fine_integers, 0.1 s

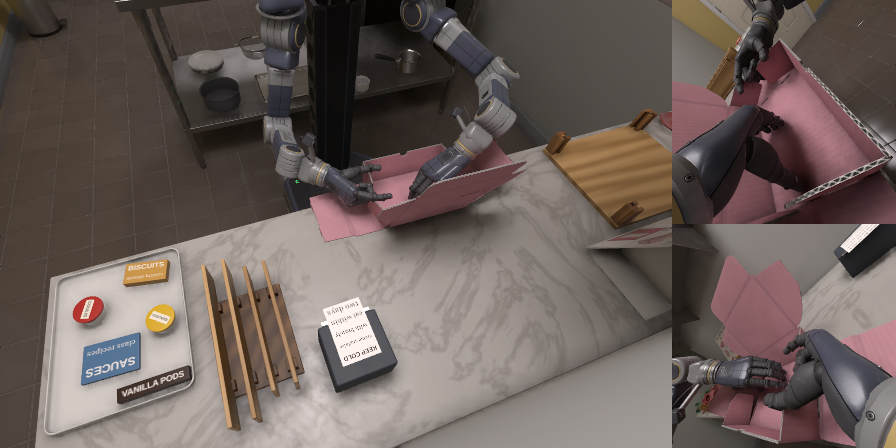R 534 -96 898, 9 99 -6, 99 -10 -6, 49, tips 17 3 125, 17 90 126, 7 43 69, -10 41 62, -21 40 56. L 558 45 835, 15 -1 -99, 1 100 -1, 92, tips 13 7 124, 19 -100 126, 3 -100 125, -13 -100 122, -28 -100 105. Base. Camera 1029 -406 1567, -52 20 -83, 33 94 3
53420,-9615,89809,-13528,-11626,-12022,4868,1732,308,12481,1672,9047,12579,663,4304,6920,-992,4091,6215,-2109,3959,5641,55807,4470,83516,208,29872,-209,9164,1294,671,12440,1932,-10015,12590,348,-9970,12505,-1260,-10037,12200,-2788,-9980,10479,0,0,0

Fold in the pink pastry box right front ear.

53785,-10235,90685,-13383,-11438,-11785,6512,1532,-992,12381,1572,10447,12479,662,4204,7220,-993,4095,6326,-2120,3965,5816,55878,4625,81882,303,30034,33,7649,1536,-109,12617,2056,-9863,12611,448,-9792,12572,-1254,-9987,12190,-2772,-9983,10466,10,12,2
